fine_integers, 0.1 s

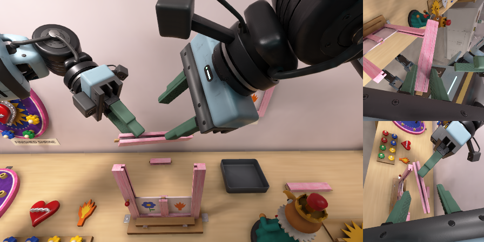R 396 16 1204, 33 60 -73, 82 20 54, 53. L 421 89 1145, -44 -66 -60, -41 -45 80, 25. Base. Camera 188 0 1354, 79 -1 -61, -1 -100 0
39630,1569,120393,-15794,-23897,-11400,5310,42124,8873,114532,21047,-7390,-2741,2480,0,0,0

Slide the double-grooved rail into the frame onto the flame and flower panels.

39730,1568,120193,-15793,-23893,-11404,5310,42100,8882,114544,21063,-7400,-2703,0,-9,0,-1
